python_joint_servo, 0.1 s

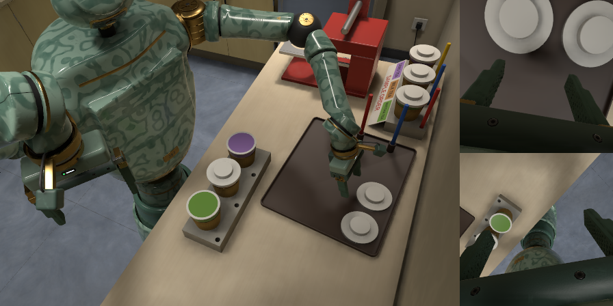R joints 148 52 -107 102 -106 137 -158, 393 -277 471, 0 0 -100, -39 -92 0, 110. L joints 93 38 -110 79 -121 67 36, 599 268 77, 27 4 -96, 12 -99 0, 74. Torso joints 339. Base. Camera 794 -328 936, -49 42 -77, 74 66 -11
right.servo_j([2.580, 0.911, -1.867, 1.785, -1.858, 2.388, -2.754])
right.gripper.move(0.110)
left.servo_j([1.616, 0.666, -1.920, 1.375, -2.115, 1.176, 0.630])
left.gripper.move(0.074)
torso.move(0.339)
base.move(0.000, 0.000, 0.000)

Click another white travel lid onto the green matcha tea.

right.servo_j([2.580, 0.911, -1.868, 1.785, -1.858, 2.389, -2.755])
left.servo_j([1.558, 0.599, -1.882, 1.114, -2.008, 1.120, 0.421])
